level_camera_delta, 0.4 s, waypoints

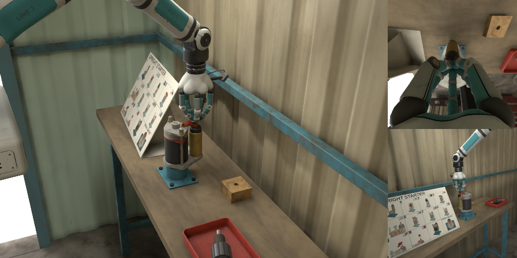R 5 548 1166, 0 100 0, -50 0 -86, 6, tips 0 -10 145, 10 -4 145, 8 10 146, -5 8 144, -12 -4 146. Camera 757, 0 45 89, 100 0 0

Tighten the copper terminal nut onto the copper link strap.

R500498500500441499522t500489503i510497502m505507500r491510503l492497500
